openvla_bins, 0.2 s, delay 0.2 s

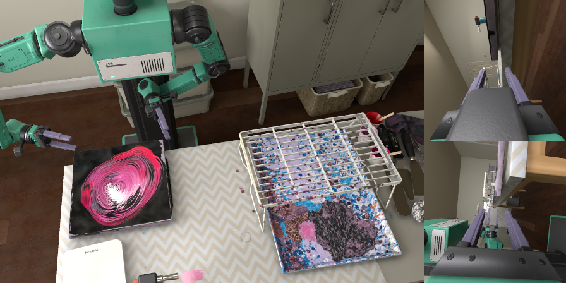R -495 6 1253, 97 19 -14, 0 58 81, 46. L -163 -34 1279, 38 75 -54, 0 58 81, 46. Camera 1038, -1 -58 -81

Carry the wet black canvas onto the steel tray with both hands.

128 128 128 128 128 128 145 128 128 128 128 128 128 145
